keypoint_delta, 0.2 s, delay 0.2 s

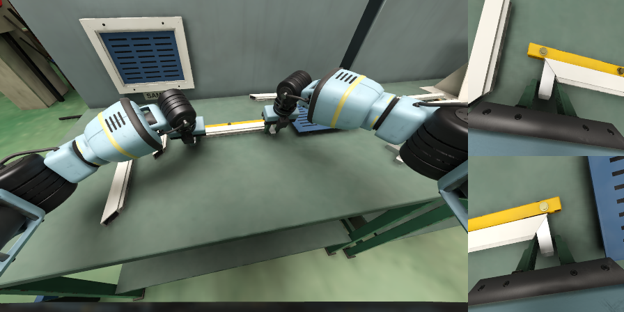R 150 381 499, -7 94 34, 98 1 18, 36. L -155 378 440, -9 87 49, 98 -1 19, 36. Base. Head 0 47. Camera 401, 0 73 68, 100 0 0

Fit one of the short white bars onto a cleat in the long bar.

R517458498497500500496499504 L481459509500501501500501500 B500500500
